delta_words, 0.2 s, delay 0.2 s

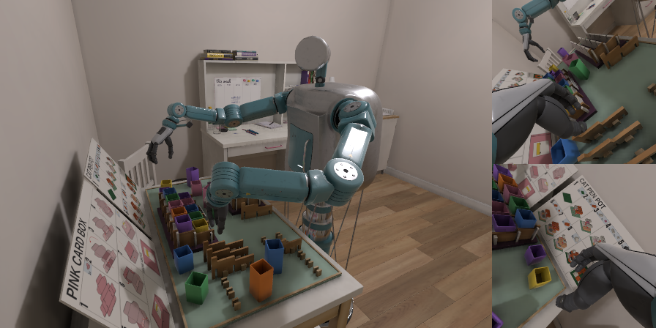R -360 403 1079, 0 100 0, -63 0 -77, 63, tips 15 8 124, 24 85 125, 7 85 125. L -77 450 647, 0 100 1, 45 1 -89, 25, tips 15 -26 125, 24 -67 125, 7 -67 125. Base. Camera 564, 1 37 93, 100 -2 0

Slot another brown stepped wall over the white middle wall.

R right 0 close 1t500500500i500500500m500500500 L left 4 down 14 near 15 tipaway 0 open 1t500500500i500500500m500500500 B500500500
